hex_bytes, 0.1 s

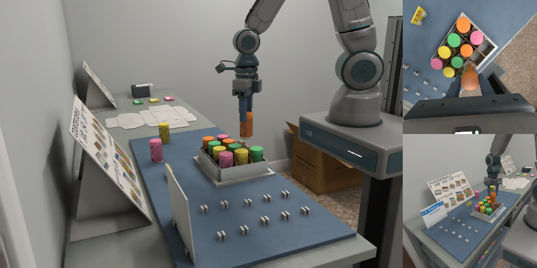R 125 284 992, -1 100 0, 45 0 89, 40. Camera 467, -2 32 95, 100 5 0

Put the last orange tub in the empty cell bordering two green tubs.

7E27F2860800800800A99
